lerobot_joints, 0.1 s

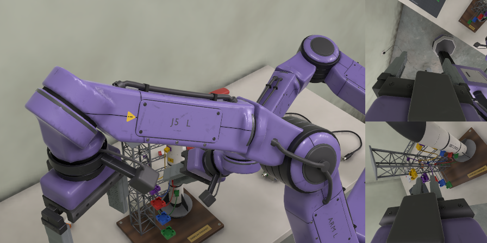R joints 108 10 82 106 27 94 -53, 510 94 246, 75 14 -65, -48 -56 -67, 22. L joints 160 -7 -65 62 84 -149 7, 368 470 562, 0 0 -100, 0 -100 0, 94. Torso joints 730. Camera 11 765 1132, 44 -62 -65, -82 -57 -1
{"right_j1.pos": 107.8, "right_j2.pos": 9.7, "right_j3.pos": 81.6, "right_j4.pos": 106.3, "right_j5.pos": 26.6, "right_j6.pos": 94.4, "right_j7.pos": -53.0, "right_grip.pos": 23, "left_j1.pos": 159.8, "left_j2.pos": -6.9, "left_j3.pos": -64.9, "left_j4.pos": 62.3, "left_j5.pos": 84.2, "left_j6.pos": -149.1, "left_j7.pos": 7.4, "left_grip.pos": 100, "t1.pos": 730.0}

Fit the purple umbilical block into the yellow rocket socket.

{"right_j1.pos": 107.0, "right_j2.pos": 8.8, "right_j3.pos": 84.5, "right_j4.pos": 100.9, "right_j5.pos": 38.0, "right_j6.pos": 92.0, "right_j7.pos": -66.0, "right_grip.pos": 23, "left_j1.pos": 159.8, "left_j2.pos": -6.9, "left_j3.pos": -64.9, "left_j4.pos": 62.3, "left_j5.pos": 84.2, "left_j6.pos": -149.1, "left_j7.pos": 7.4, "left_grip.pos": 100, "t1.pos": 730.0}
